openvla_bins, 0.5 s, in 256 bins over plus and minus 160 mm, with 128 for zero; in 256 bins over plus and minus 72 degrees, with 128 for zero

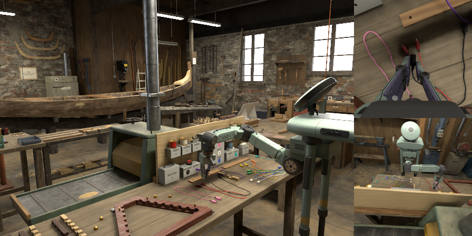R 170 347 1647, -7 93 37, 92 -8 38, 13. Base. Camera 698, -2 -99 -16

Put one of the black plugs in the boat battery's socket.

64 128 117 128 109 125 17 128 128 128
